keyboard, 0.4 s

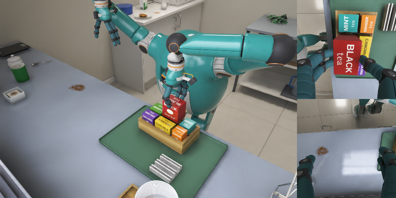R -212 383 1032, 0 100 0, 76 0 -65, 126, tips 0 -75 146, 12 74 147, -12 74 147. L 91 517 700, 2 100 1, -67 2 -74, 49, tips 0 33 145, 12 -32 147, -12 -32 147. Base. Camera 688, -1 59 81, 100 2 0

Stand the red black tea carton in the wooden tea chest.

L> d2 f40 w3 k2 j1 x15
